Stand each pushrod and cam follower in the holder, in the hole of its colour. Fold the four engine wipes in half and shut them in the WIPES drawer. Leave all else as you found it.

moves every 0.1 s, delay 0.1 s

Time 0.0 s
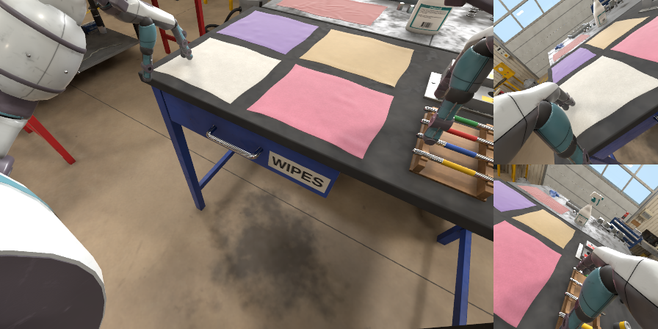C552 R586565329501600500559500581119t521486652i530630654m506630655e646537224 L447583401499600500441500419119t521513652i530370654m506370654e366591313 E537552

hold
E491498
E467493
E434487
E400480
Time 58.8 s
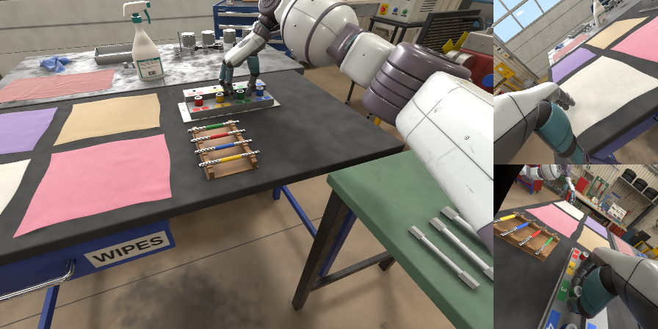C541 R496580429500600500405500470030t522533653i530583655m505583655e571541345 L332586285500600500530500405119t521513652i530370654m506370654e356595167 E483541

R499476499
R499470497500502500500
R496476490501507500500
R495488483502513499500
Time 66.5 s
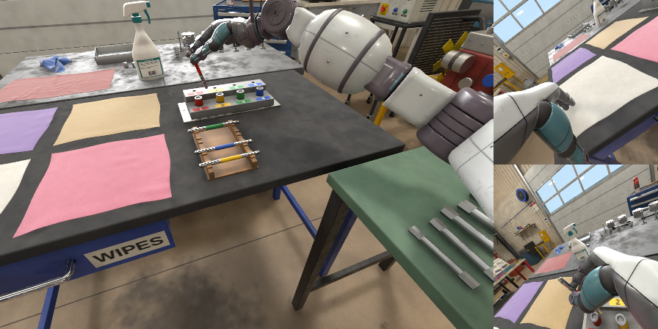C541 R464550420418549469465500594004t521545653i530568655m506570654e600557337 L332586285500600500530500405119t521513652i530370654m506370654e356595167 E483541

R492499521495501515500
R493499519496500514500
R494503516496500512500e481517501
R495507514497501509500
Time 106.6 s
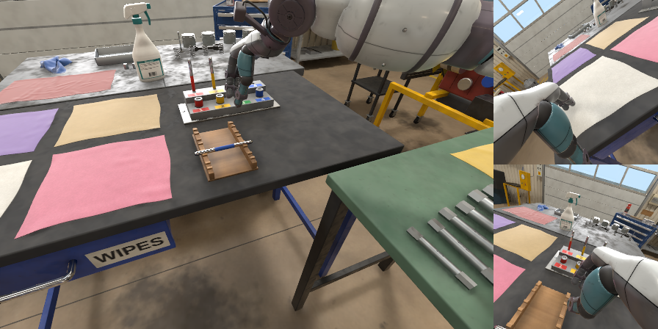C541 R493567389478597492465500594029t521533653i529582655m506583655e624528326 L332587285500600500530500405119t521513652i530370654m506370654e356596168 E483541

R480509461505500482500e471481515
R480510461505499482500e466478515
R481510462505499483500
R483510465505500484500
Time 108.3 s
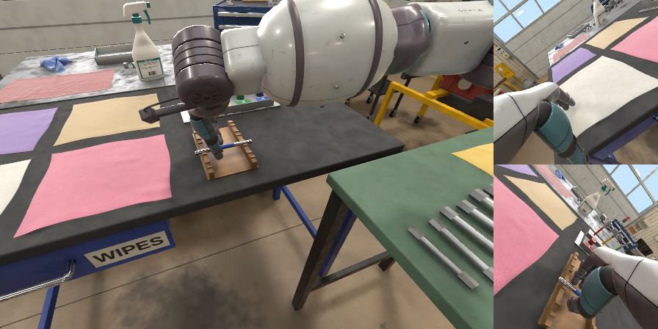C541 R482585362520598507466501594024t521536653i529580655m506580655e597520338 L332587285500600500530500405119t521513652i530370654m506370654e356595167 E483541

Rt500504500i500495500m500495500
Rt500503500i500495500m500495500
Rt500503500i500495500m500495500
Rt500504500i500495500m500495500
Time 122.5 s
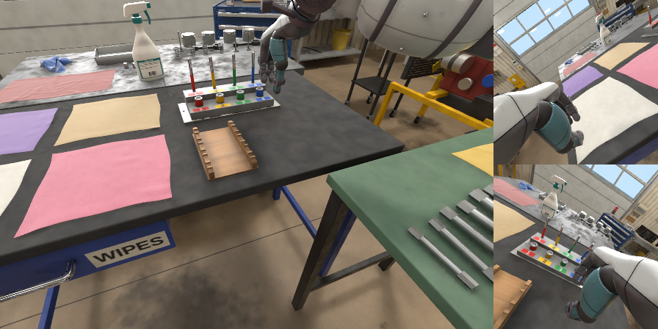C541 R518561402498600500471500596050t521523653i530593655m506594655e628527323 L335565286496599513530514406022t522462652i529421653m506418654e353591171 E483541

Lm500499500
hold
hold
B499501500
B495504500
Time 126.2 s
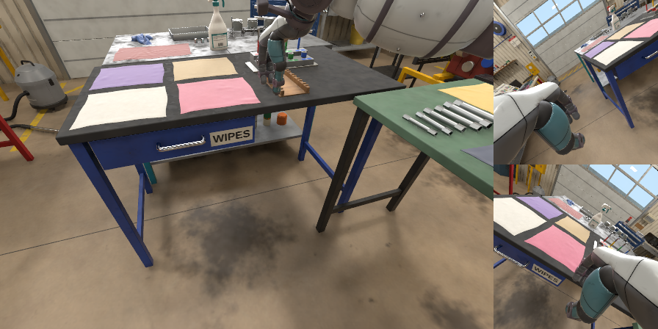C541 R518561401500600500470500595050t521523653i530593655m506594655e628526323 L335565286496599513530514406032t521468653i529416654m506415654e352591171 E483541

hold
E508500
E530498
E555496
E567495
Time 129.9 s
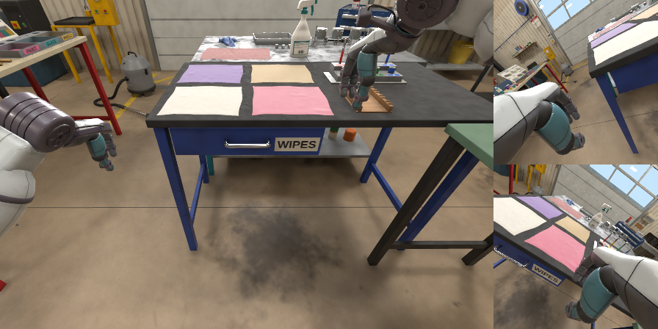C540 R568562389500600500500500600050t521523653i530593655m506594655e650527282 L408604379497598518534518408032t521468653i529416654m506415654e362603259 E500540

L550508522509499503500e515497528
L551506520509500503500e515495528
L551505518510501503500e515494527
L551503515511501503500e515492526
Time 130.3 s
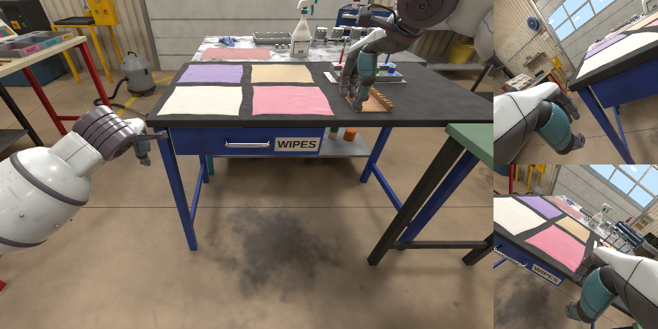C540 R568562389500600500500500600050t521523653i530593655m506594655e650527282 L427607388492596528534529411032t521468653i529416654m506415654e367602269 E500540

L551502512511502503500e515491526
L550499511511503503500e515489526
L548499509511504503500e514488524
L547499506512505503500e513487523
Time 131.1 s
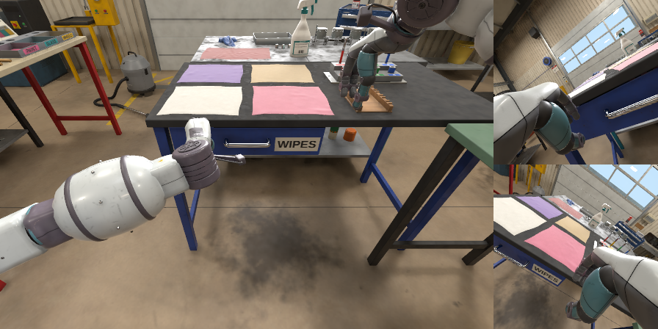C540 R568562389500600500500500600050t521523653i530593655m506594655e650527282 L468606398487579559522561424032t521468653i529416654m506415654e380592291 E500540

L535498498510507502500e510486516
L532498497509507501500e510485515
L528500496508506501500e509486513
L525500495507506502500e508487512
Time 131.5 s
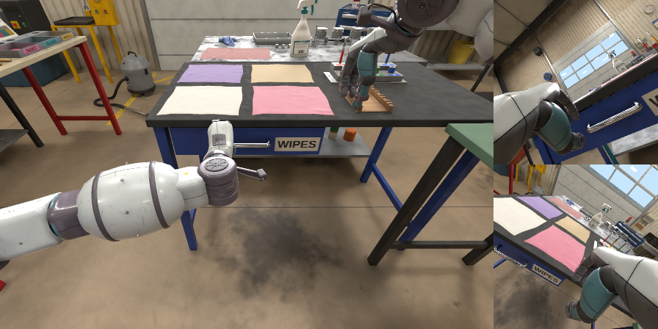C540 R568562389500600500500500600050t521523653i530593655m506594655e650527282 L484605398491569572513572432032t521468653i529416654m506415654e385586298 E500540

L523500495507506502500e507488511
L519500495506506501500e506489509
L516500496505505501500e505490507
L513500496504504501500e505492506
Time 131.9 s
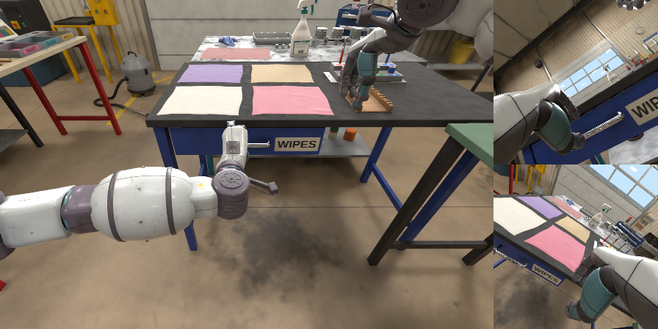C540 R568562389500600500500500600050t521523653i530593655m506594655e650527282 L494605396495561579505579440032t521468653i529416654m506415654e388580303 E500540

L511501497503504500500e504493505
L508501498502503500500e502495504
L505501498501502500500e502496503
L503500499
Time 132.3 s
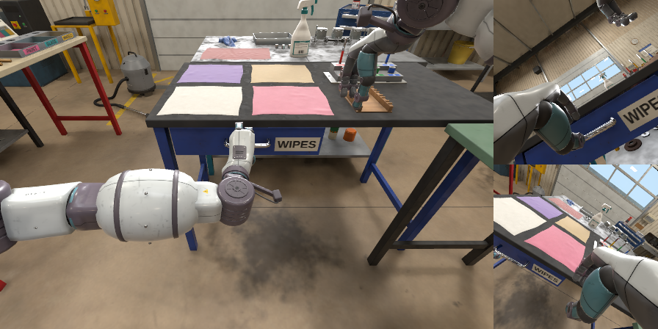C540 R568562389500600500500500600050t521523653i530593655m506594655e650527282 L499605395499556583501583444032t521468653i529416654m506415654e390577305 E500540

hold
hold
hold
L500502502
L500504505
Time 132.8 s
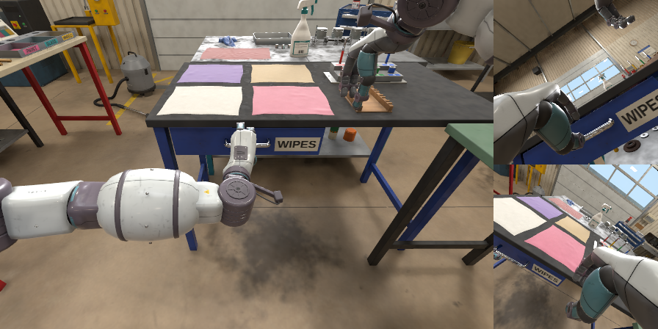C540 R568562389500600500500500600050t521523653i530593655m506594655e650527282 L500605395500556583501583444032t521468653i529416654m506415654e390577306 E500540

L500508511
L499511516501500501500
L500513519e507502503
L500514521e508501504
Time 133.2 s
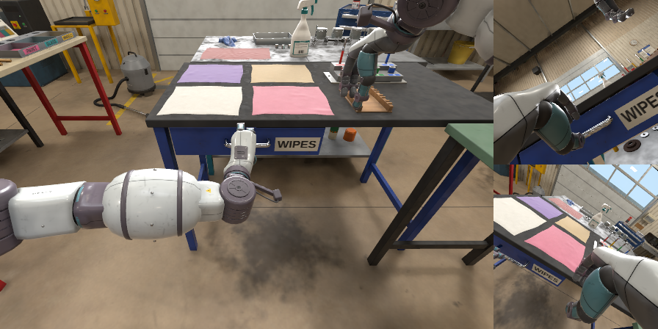C540 R568562389500600500500500600050t521523653i530593655m506594655e650527282 L500608400500556583500583444032t521468653i529416654m506415654e392578306 E500540

L501513520e508503503
L500512517e507504502
L500509513e505503502
L500508510e504502502
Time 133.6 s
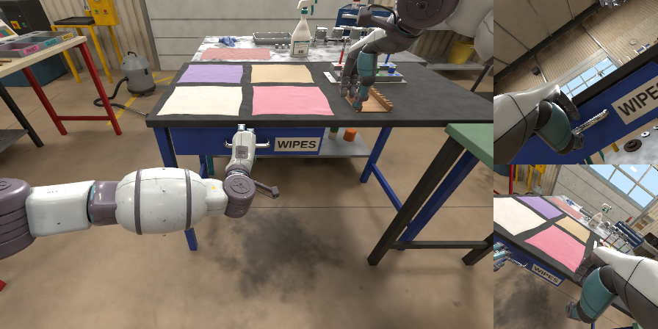C540 R568562389500600500500500600050t521523653i530593655m506594655e650527282 L500614408499556583500583444032t521468653i529416654m506415654e395580307 E500540

L500505507
L500502504
L500501502
hold
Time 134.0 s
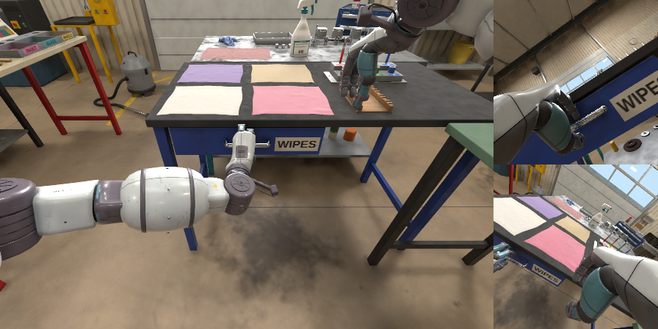C540 R568562389500600500500500600050t521523653i530593655m506594655e650527282 L500616411499556583500583444032t521468653i529416654m506415654e397580308 E500540

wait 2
Lt500496500i500503500m500503500
Lt500494500i500504500m500504500
Li500504500m500504500
Lt500495500i500504500m500504500
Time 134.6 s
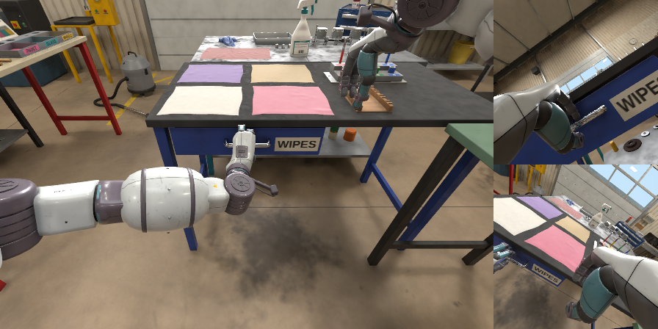C540 R568562389500600500500500600050t521523653i530593655m506594655e650527282 L500616412500556583500583444027t522465653i529418654m506418654e397580308 E500540

Lt500496500i500504500m500504500
Lt500496500i500504500m500504500
Lt500496500i500505500m500504500
Lt500496500i500505500m500504500
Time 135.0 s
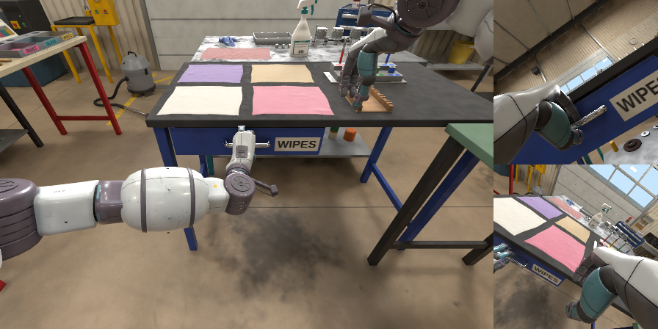C540 R568562389500600500500500600050t521523653i530593655m506594655e650527282 L500616412499556583500583444017t522460653i529423654m506422654e397580308 E500540

Lt500496500i500505500m500504500
Lt499495500i501500500m500505500
Lt500499499i500502499m499500500
Lt501489496i500508497m500503498
Lt502478492i499516495m500506497
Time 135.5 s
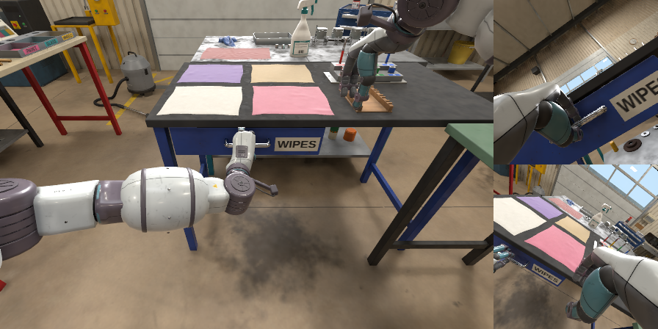C540 R568562389500600500500500600050t521523653i530593655m506594655e650527282 L500616412499556583500583444010t522457654i530426655m506426655e397580308 E500540

Lt503471489i499520493m501509496
hold
Li500519492m501509496
Lt503473489
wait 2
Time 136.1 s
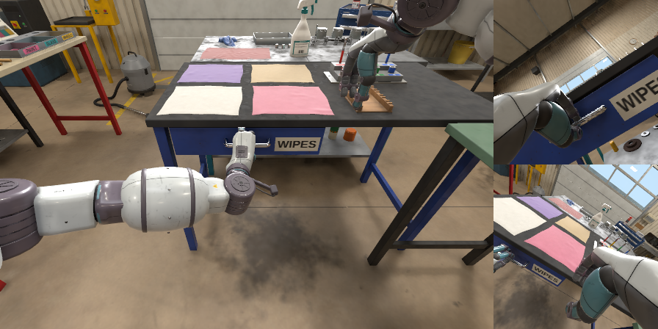C540 R568562389500600500500500600050t521523653i530593655m506594655e650527282 L500616412499556583500583444007t522455653i530428654m506427654e397580308 E500540

L500499498
L500499496
L500499494
L500499492
L500499489
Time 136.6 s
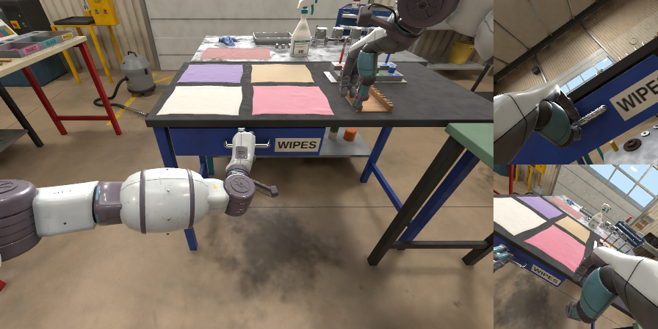C540 R568562389500600500500500600050t521523653i530593655m506594655e650527282 L500616410499556583500583444007t522455653i530428654m506427654e397580308 E500540

L500499486
L500499484e495499497
L500499482e495499497
L500499480e494501496
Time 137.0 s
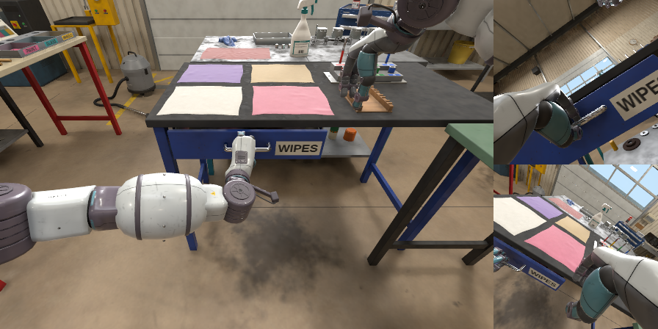C540 R568562389500600500500500600050t521523653i530593655m506594655e650527282 L500616405499555583500583444007t522455653i530428654m506427654e395581306 E500540

L500499479e493502496
L500499479e494502496
L500499479e494502495
L499499479e494502495
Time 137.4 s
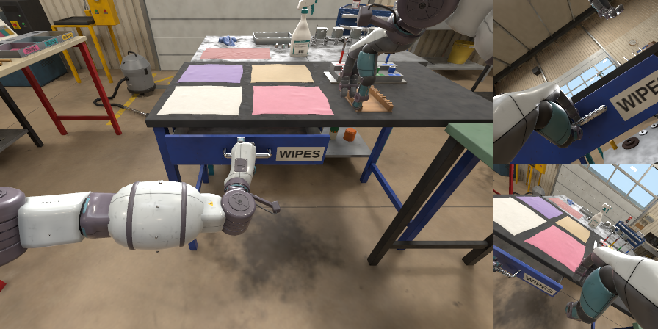C540 R568562389500600500500500600050t521523653i530593655m506594655e650527282 L500616396500556583500583444007t522455653i530428654m506427654e392582305 E500540

L499499479e495503496
L499499479e495503496
L499499479e495502496
L499499480e496502496
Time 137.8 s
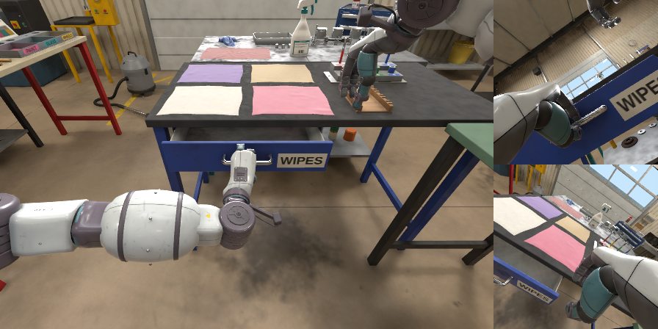C540 R568562389500600500500500600050t521523653i530593655m506594655e650527282 L500616387500556583500583444007t522455653i530428654m506427654e390583303 E500540

L499499480e496503496
L499499479e496504496
L499499479e496504496
L499499479e496503496
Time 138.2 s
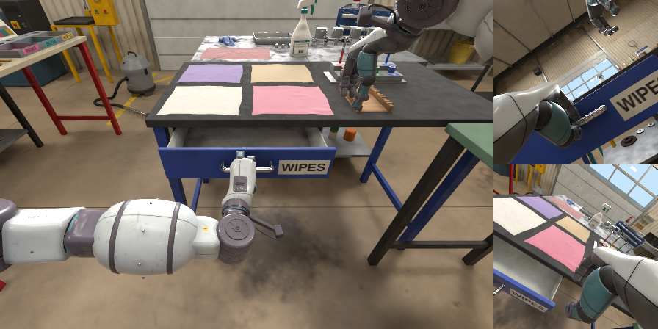C540 R568562389500600500500500600050t521523653i530593655m506594655e650527282 L500616379500556583500583444007t522455653i530428654m506427654e389585301 E500540

L499499479e497503496
L499499479e497503496
L499499480e497504496
L498499481e497504496
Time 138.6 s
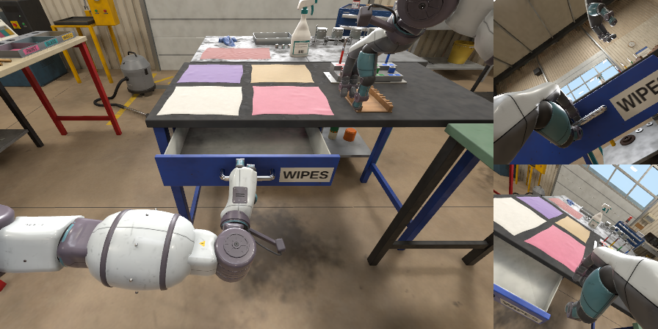C540 R568562389500600500500500600050t521523653i530593655m506594655e650527282 L500617370500556583500583444007t522455653i530428654m506427654e387586299 E500540

L498499482e497503497
L498499485
L499499489
L499499493
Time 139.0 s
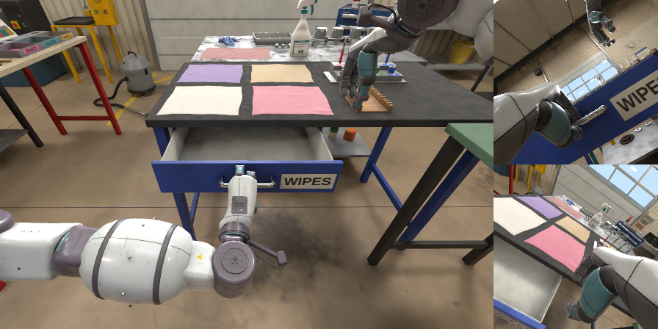C540 R568562389500600500500500600050t521523653i530593655m506594655e650527282 L500616363500556583500583444007t522455653i530428654m506427654e387588298 E500540

L499499495
hold
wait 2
L498499498
L498499496
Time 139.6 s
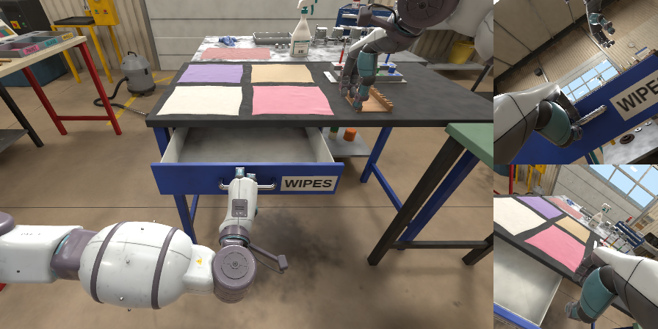C540 R568562389500600500500500600050t521523653i530593655m506594655e650527282 L500616361500556583500583444007t522455653i530428654m506427654e387589298 E500540

L499499494
L499499493
L498499493
L498499494e499498500
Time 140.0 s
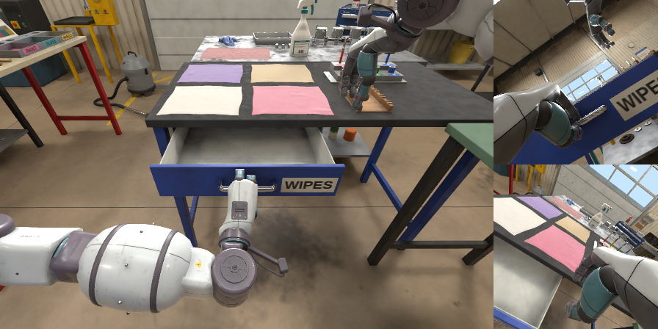C540 R568562389500600500500500600050t521523653i530593655m506594655e650527282 L500616359500556583500583444007t522455653i530428654m506427654e387590297 E500540

L498499494e499498500
L499499494e499500499
L499499493e499501499
L498499493e499501499
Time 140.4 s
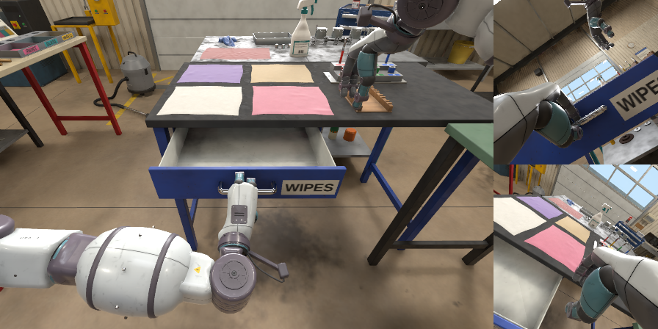C540 R568562389500600500500500600050t521523653i530593655m506594655e650527282 L500617357500556583500583444007t523455653i530428654m506427654e386590297 E500540

L498499493e499501499
L498499494
L498499494
L498499494
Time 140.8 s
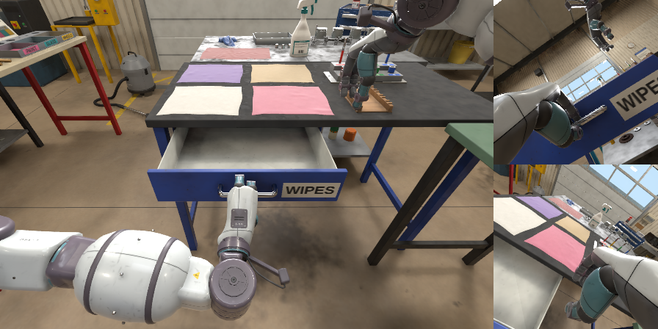C540 R568562389500600500500500600050t521523653i530593655m506594655e650527282 L500616354500556583500583444007t523455653i530428654m506427654e386590297 E500540

L499499494
L498499494
L498499493
L498499493
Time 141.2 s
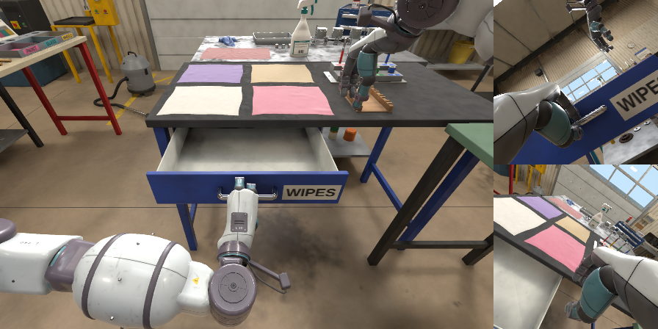C540 R568562389500600500500500600050t521523653i530593655m506594655e650527282 L500616352500556583500583444007t523455653i530428654m506427654e386591296 E500540

L499499494
L498499494
L498499494e500498501
L498499494
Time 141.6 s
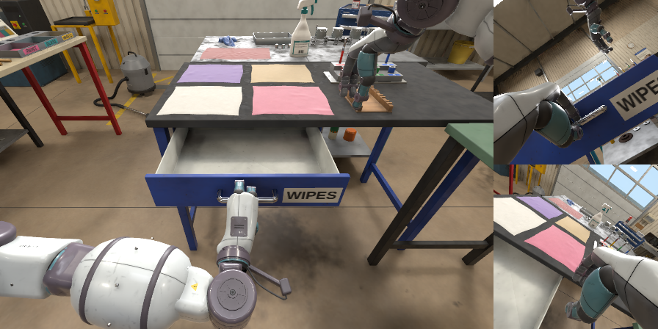C540 R568562389500600500500500600050t521523653i530593655m506594655e650527282 L500616349500556583500583444007t523455653i530428654m506427654e386592295 E500540

L498499494
L498499493
L499499493
L499499493
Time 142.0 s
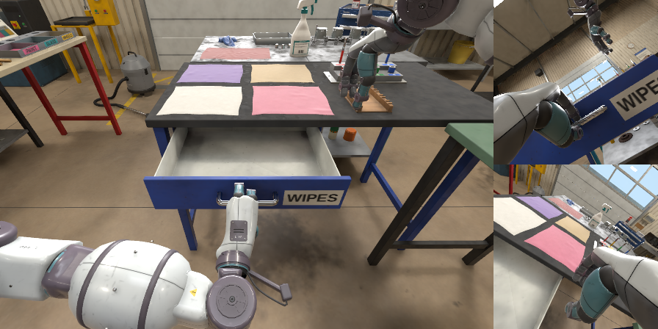C540 R568562389500600500500500600050t521523653i530593655m506594655e650527282 L500616347500556583500583444007t523455653i530428654m506427654e387592295 E500540

L498499494
L498499494
L498499494
L498499493
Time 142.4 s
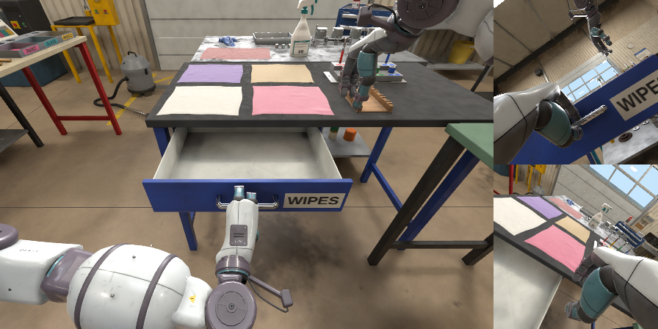C540 R568562389500600500500500600050t521523653i530593655m506594655e650527282 L500616345500556583499583444007t523455653i530428654m506427654e387593295 E500540

L498499493
L498499494e500499501
L499499494e500500500
L498499494e498506495
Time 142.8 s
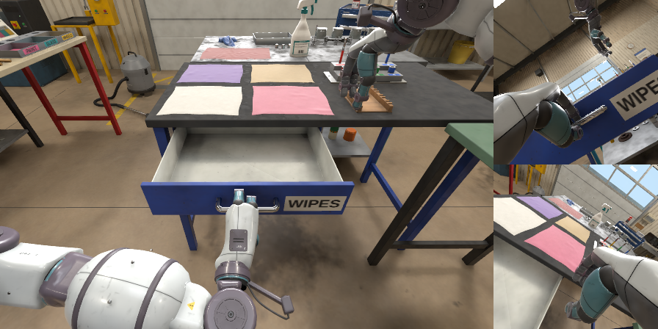C540 R568562389500600500500500600050t521523653i530593655m506594655e650527282 L500616342500556583500583444007t523455653i530428654m506427654e387594295 E500540

L498499493e497510491
L498499494e497511490
L498499494e498509492
L498499494
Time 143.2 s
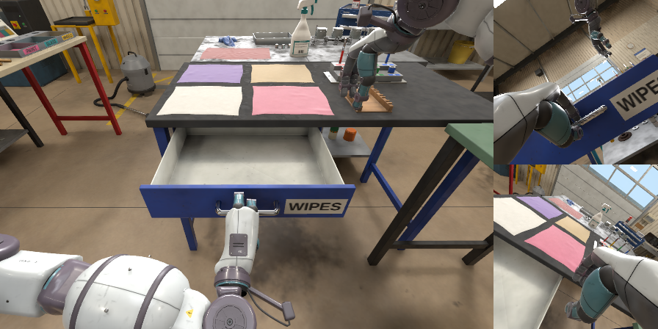C540 R568562389500600500500500600050t521523653i530593655m506594655e650527282 L500617339500556583500583444007t523455653i530428654m506427654e386599291 E500540

L498499493
L498499493e498507493
L498499494e498510490
L498499494e498511489
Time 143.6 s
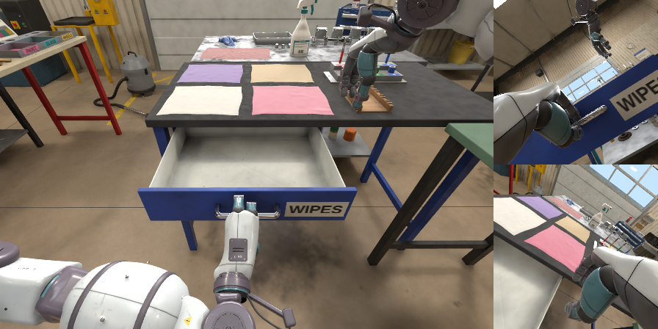C540 R568562389500600500500500600050t521523653i530593655m506594655e650527282 L500616337500556583499583444007t523455653i530428654m506427654e386600289 E500540

L498499495e498508492
hold
hold
hold
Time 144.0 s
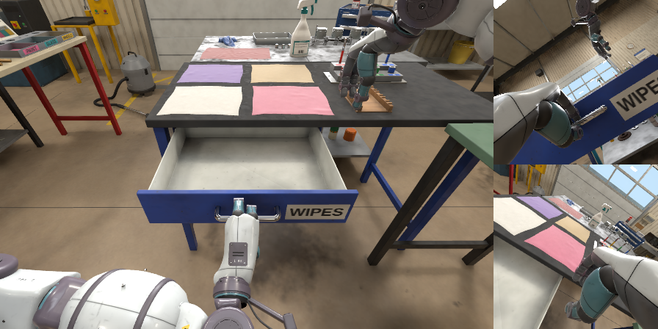C540 R568562389500600500500500600050t521523653i530593655m506594655e650527282 L501617335500556583499583444007t523455653i530428654m506427654e386604287 E500540

L500500500
hold
hold
hold
L500500500
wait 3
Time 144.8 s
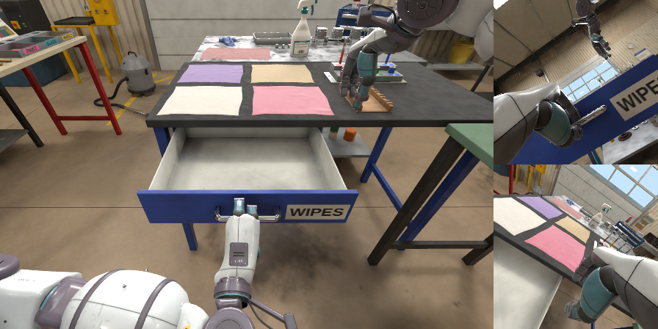C540 R568562389500600500500500600050t521523653i530593655m506594655e650527282 L501616335499555583500583445008t522456653i530427655m506427654e386604287 E500540

Lt502481493i499514495m500506497
Lt500494499i500504499m500502500
Lt500501500i500499500m500499500
hold
Li500499500m500499500
Lt500500499m500499500
Lt500503500i500497500m500497500
Lt500508500i500493500m500493500
Lt499513500i500489499m500490500
Lt499509500i500492500m500493500
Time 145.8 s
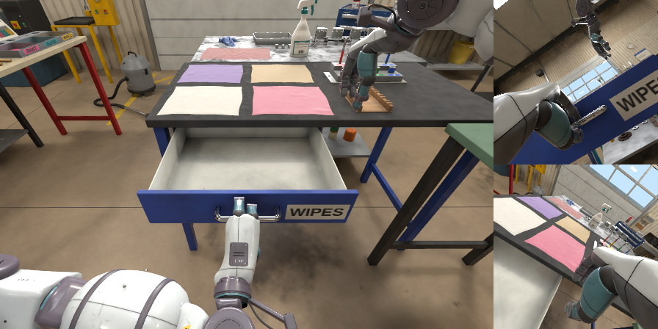C540 R568562389500600500500500600050t521523653i530593655m506594655e650527282 L501617335499556583500583444016t522460653i530423655m506423654e386604287 E500540

hold
hold
Li499501500
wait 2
R500501502t500498500i500501500m500501500 L499497496t500502500i500497500m500497500e499504496
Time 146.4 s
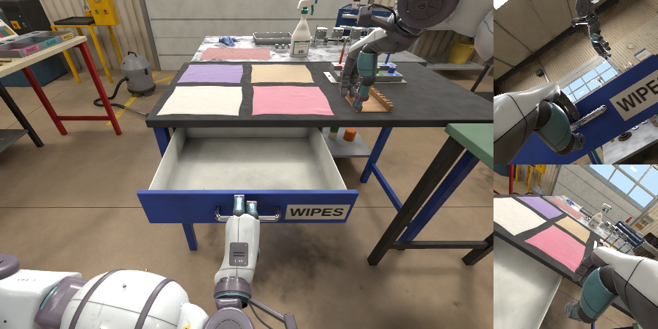C540 R568562389500600500500500600050t521523653i530593655m506594655e650527282 L501617335499556583500583444032t521469653i530416655m506416654e386604287 E500540

R501501505 L498492492t500505500i500494500m500494500e497508491
R501503510 L498484489499500500500t500509500i500491500m500491500e498510489
R500504514 L500475489498500499500i500492500m500492500e501513489
R500505517 L500466495497500499500e504510494
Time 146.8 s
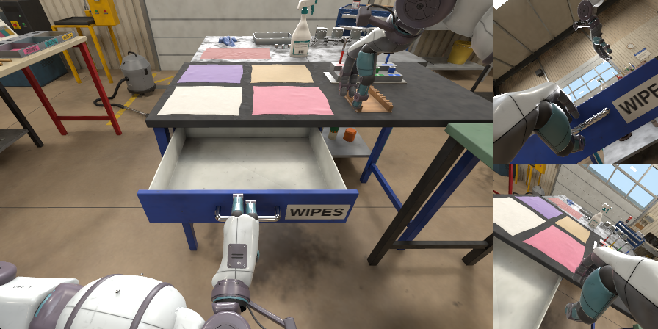C540 R569562392500600500500500600052t521522653i530594655m506594655e649527283 L500613332499556583499583444042t521473653i530411655m506411654e386607284 E500540

R500506519 L500459502497500500500e506498507
R501506521501500500500 L501458508496500500500e508488518
R501506521 L502463515494500500500e510484521
R501506520 L503472527492500500500e508482521
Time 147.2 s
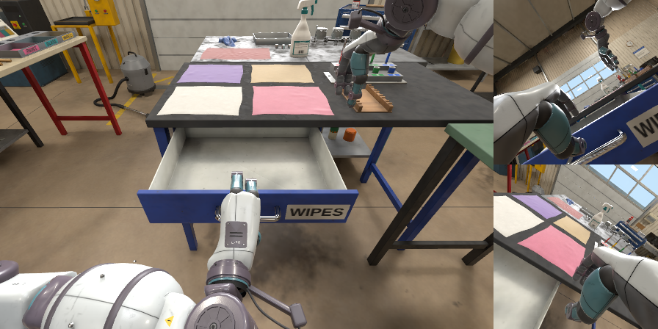C540 R568565400500600500499500600053t521522653i530594655m506594655e645528288 L501596332500561579500579439052t521478653i530406655m506405654e388607286 E500540

R500506520 L505479538491500500500e507481519
R500506521 L505483543491500500500e507481518
R501506521 L505484544490500500500e507481518
R501507520 L506485543490500500500e509482518
